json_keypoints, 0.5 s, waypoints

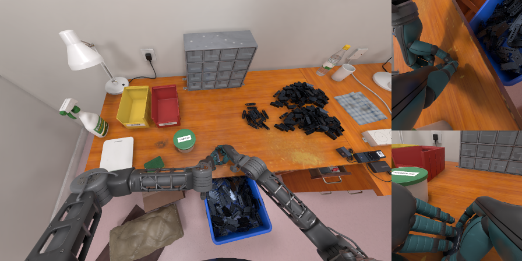R 403 -156 766, 4 50 -86, 100 -5 1, 39, tips 17 8 124, 15 79 125, 6 45 64, -10 43 57. L 370 -49 790, 37 44 -82, -33 89 33, 30, tips 55 -104 74, 24 -145 95, 5 -153 102, -17 -145 98. Base. Head -9 63. Camera 222 -9 1473, 45 -7 -89, -15 -99 0
{"right": {"points": [398.7, -216.3, 869.6, 373.8, -154.4, 765.6, 432.9, -157.6, 766.3], "thumb": [17.3, 8.0, 124.2], "index": [15.4, 79.5, 125.3], "middle": [6.5, 44.8, 64.1], "ring": [-9.9, 42.6, 57.0]}, "left": {"points": [325.9, -101.6, 888.0, 361.9, -26.9, 797.7, 378.1, -71.1, 781.4], "thumb": [55.3, -104.2, 74.3], "index": [24.4, -144.8, 95.0], "middle": [4.5, -153.1, 101.6], "ring": [-17.3, -145.1, 97.8]}, "base": [0.0, 0.0, 0.000], "head": [-0.149, 1.101]}

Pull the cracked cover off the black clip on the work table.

{"right": {"points": [395.5, -215.8, 867.9, 380.7, -154.7, 763.3, 424.9, -157.1, 765.0], "thumb": [16.5, 15.9, 124.2], "index": [16.0, 72.5, 125.3], "middle": [6.5, 44.8, 64.9], "ring": [-9.9, 42.2, 57.1]}, "left": {"points": [324.7, -99.7, 880.5, 360.5, -24.0, 791.1, 376.4, -67.0, 774.3], "thumb": [55.1, -104.3, 74.2], "index": [29.7, -142.8, 97.1], "middle": [4.7, -153.0, 101.7], "ring": [-17.2, -145.1, 97.8]}}
